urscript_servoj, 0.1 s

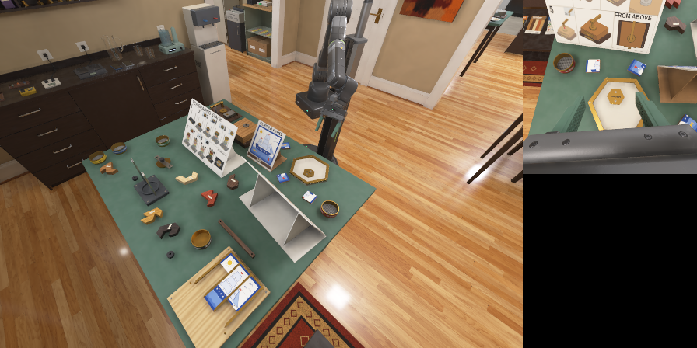R joints -60 37 78 148 -36 52, 387 541 1084, 54 30 -79, 49 -87 0, 74. Torso joints 530. Base. Camera 1001 1229 1728, -25 -63 -73, -92 38 -1
servoj([-1.0482, 0.6395, 1.3538, 2.5814, -0.6287, 0.9032])
rq_move(83)
set_torso([0.530])
set_base([0.000, 0.000, 0.0000])

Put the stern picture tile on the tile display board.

servoj([-1.0480, 0.6388, 1.3547, 2.5811, -0.6281, 0.9035])
set_base([-0.008, 0.045, -0.0254])
